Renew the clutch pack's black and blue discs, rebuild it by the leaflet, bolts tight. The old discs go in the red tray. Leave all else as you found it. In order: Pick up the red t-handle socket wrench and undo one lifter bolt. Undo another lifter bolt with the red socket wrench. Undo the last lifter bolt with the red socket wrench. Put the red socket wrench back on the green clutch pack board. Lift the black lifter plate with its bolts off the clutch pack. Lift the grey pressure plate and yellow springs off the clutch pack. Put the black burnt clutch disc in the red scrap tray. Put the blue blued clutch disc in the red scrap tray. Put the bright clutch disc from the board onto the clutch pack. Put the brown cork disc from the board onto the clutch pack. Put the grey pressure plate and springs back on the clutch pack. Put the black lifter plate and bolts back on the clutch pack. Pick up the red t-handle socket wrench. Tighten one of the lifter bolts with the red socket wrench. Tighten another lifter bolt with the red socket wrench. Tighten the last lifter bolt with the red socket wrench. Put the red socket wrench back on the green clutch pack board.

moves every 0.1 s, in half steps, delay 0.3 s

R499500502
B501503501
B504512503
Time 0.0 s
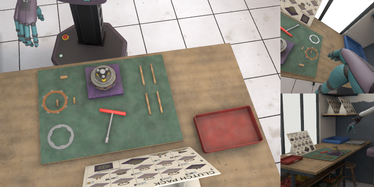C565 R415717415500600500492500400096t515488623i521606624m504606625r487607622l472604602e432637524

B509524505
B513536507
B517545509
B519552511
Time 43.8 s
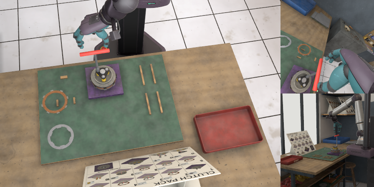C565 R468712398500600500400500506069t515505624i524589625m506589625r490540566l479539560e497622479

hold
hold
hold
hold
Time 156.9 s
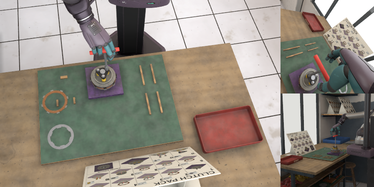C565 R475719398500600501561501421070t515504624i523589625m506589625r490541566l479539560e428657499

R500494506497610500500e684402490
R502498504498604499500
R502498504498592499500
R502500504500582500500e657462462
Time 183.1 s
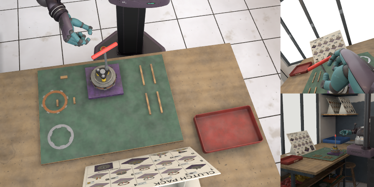C565 R464722411589539477485479403010t517528605i518563607m506543573r490540565l479539559e423678531

R502534507501564446500e502500501
R511538499502564444500e483538501
R524538487502552454500e467556483
R536536473503536469500e462552455
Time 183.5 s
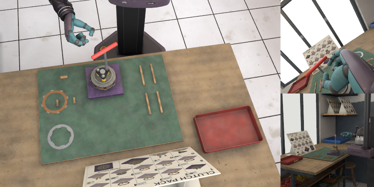C565 R463724411587521456459485410011t517528606i517566608m506543574r490540566l478539560e426670529

R544530464503520484500e465532426
R541524464e474512418
R529514475e486500436
R516506487500502500500
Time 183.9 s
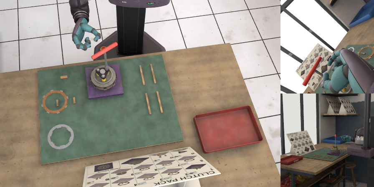C565 R467730407574500433433499426011t517528606i517566608m506543574r490540566l478539560e421678524

hold
hold
hold
hold
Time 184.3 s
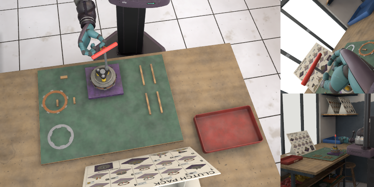C565 R471732404573500432432500427011t517528606i517566608m506543574r490540566l478539560e419678517

hold
R501500498
R500500497
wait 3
R512500492e499490473
R520500483e498482449
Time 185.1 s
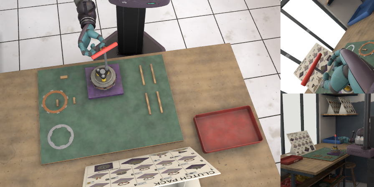C565 R471732403573500431431500427011t517528606i517566608m506543574r490540566l478539560e419678516

R529500475e497486438
R532500472
R532500472
R530500473
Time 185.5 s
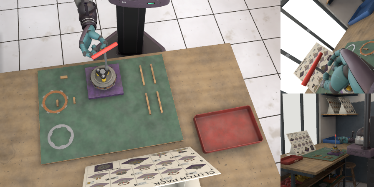C565 R472732402573500432432500427011t517528606i517566608m506543574r490540566l478539560e419677513

R521500481
hold
hold
hold
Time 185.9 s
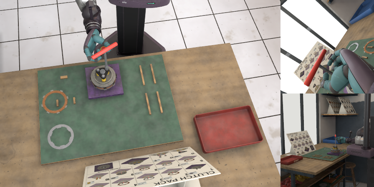C565 R477732397573500432432500427011t517528606i517566608m506543574r490540566l478539560e418677504

hold
R502498501
Rt500505500i501495500
hold
Ri501495500
Ri500495500
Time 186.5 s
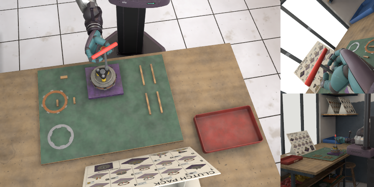C565 R478732396573500431431500427011t517528606i517566608m506543574r490540566l478539560e418677502

Rt500501500i500495500
Rt500501500i500495500
Rt500503500i501495500
Rt500503500i501495500
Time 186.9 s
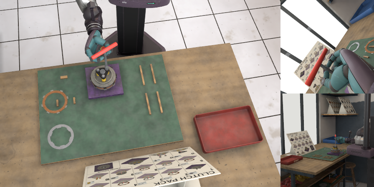C565 R478732396573500431431500427003t517533606i518559608m506543574r490540566l478539560e418677502

Rt500500499i500499499
Rt500502498i500497497m500500498r500500499l501500499
Rt501503498m500500497r500500497l501500497
Rt501504498i501496498m500500497
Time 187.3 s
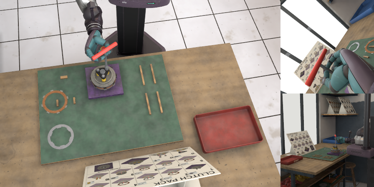C565 R478732396573500431431500427000t517534607i519555609m506543574r490540566l478539560e418677502

Rm500500497r500500497
Rm500500497r500500497l500500498
Rm500500497l500500498
Rm500500497r500500497l500500498
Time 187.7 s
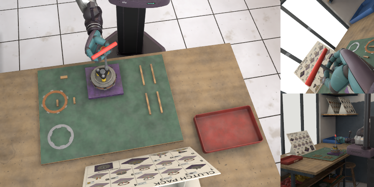C565 R478732396573500431431500427000t518535606i519555607m506543571r490540563l479539557e418677502

R502498501m500500497l500501498
hold
Rm500501498r500501498l500501498
R502494501
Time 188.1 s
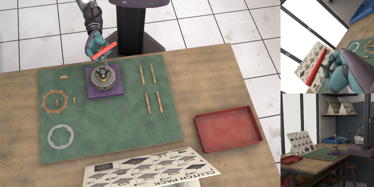C565 R478732396573500431431500427000t518535606i519555608m506544567r490540560l479539555e418677502

R502488501
R502478501t500503499m500500499r499501499l500501499
R502468501
R502468501
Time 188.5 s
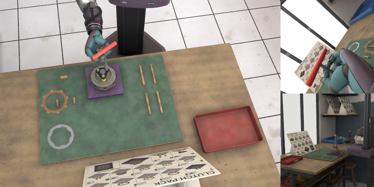C565 R478731396573500431431500427000t518535606i519555608m506545565r491541558l478541553e418676502

R503476503
hold
hold
hold
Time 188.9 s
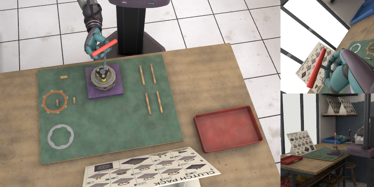C565 R478727396573500431431500427000t517535606i519555608m506544564r490542557l478541552e420672503

hold
R501496483504480514500
R501494464508462528500
R500492448512446542500
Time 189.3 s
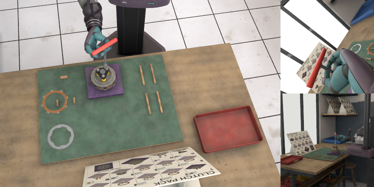C565 R478726396573500431431500427000t517535606i519555608m506544564r490542557l478541552e420671503

R498492441515442547500
R496494439517440551500
R499494439517440551500
R503494440514438551500
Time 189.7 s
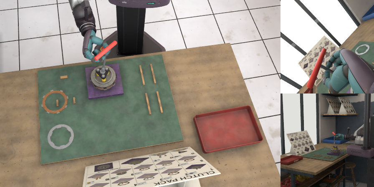C565 R479726391585514448449494414000t517535606i519555608m506544564r490542557l478541552e423666502

R506496440512438552500
R508500441509438552500
R509504442504438551500
R511510444499438551500
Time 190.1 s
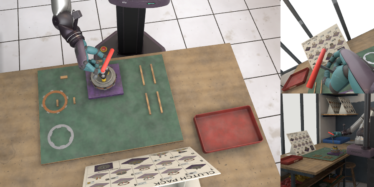C565 R479726381588545485488492401000t517535606i519555608m506544564r490542557l478541552e435651483

R511514444494436550500
R512520445489436551500
R512524448486438548500
R513530451480438546500
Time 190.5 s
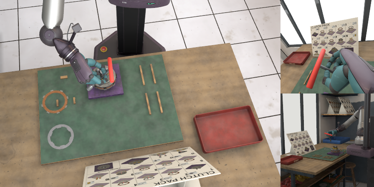C565 R480729372572568514525494403000t517535606i519555608m506544564r490542557l478541552e444650465

R513534453476438545500
R514540455474438543500t502503499r500501500
R515546458471438544500
R513558459469438540500
